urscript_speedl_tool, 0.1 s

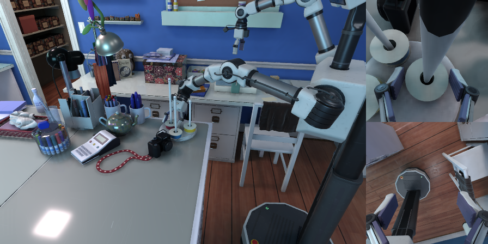R 326 362 1372, 0 100 0, 53 0 85, 96. L -68 639 1015, -39 71 -59, -83 0 55, 75. Camera 684, 0 53 85, 100 1 0

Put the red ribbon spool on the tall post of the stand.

speedl(in_tool([0.000, 0.000, 0.000, 0.00, 0.00, 0.00]), a=5) # right
rq_move(0) # right
speedl(in_tool([0.000, 0.002, -0.047, 0.00, 0.00, 0.00]), a=5) # left
rq_move(55) # left
